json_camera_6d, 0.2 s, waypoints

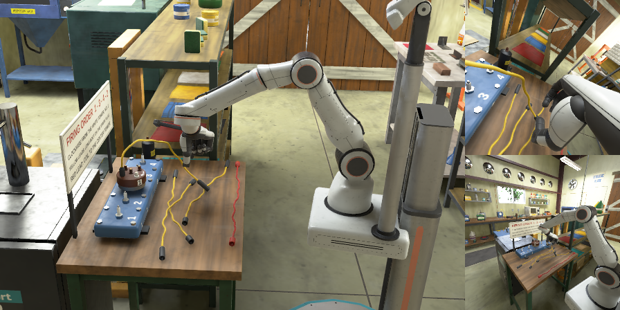R -159 26 1964, -7 87 49, 22 -47 86, 16, tips 25 40 155, 25 93 157, 9 62 106, -14 57 94, -30 56 84. Base. Camera 1007, 2 -90 -43
{"arm": {"position": [-0.159, 0.026, 1.964], "rotation": [-0.973, -0.170, 0.156, 0.219, -0.467, 0.857], "gripper": 0.016, "thumb": [0.025, 0.040, 0.155], "index": [0.025, 0.093, 0.157], "middle": [0.009, 0.062, 0.106], "ring": [-0.014, 0.057, 0.094], "little": [-0.030, 0.056, 0.084]}, "base": [0.000, 0.000, 0.000]}

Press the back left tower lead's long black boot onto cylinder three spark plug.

{"arm": {"position": [-0.103, 0.070, 2.022], "rotation": [-0.985, 0.089, 0.145, 0.095, -0.418, 0.904], "gripper": 0.015, "thumb": [0.025, 0.040, 0.155], "index": [0.025, 0.093, 0.157], "middle": [0.009, 0.062, 0.105], "ring": [-0.015, 0.058, 0.093], "little": [-0.030, 0.056, 0.084]}, "base": [0.001, 0.000, 0.000]}
